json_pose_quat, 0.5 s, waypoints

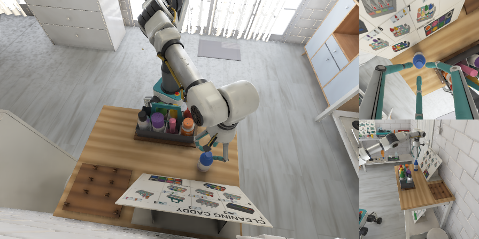R 574 -679 195, -1 0 -100, -78 62 0, 41, tips 0 -27 200, 23 14 199, -23 14 199. Base. Camera 575 -955 782, -24 48 -84, 87 48 3
{"arm": {"position": [0.574, -0.679, 0.195], "rotation": [0.003, 0.434, -0.901, -0.002], "gripper": 0.041, "thumb": [0.000, -0.027, 0.200], "index": [0.023, 0.014, 0.199], "middle": [-0.023, 0.014, 0.199]}, "base": [0.000, 0.000, 0.000]}

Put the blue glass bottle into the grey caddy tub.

{"arm": {"position": [0.573, -0.679, 0.162], "rotation": [-0.003, 0.429, -0.903, -0.002], "gripper": 0.042, "thumb": [0.000, -0.026, 0.199], "index": [0.022, 0.013, 0.199], "middle": [-0.022, 0.013, 0.199]}}
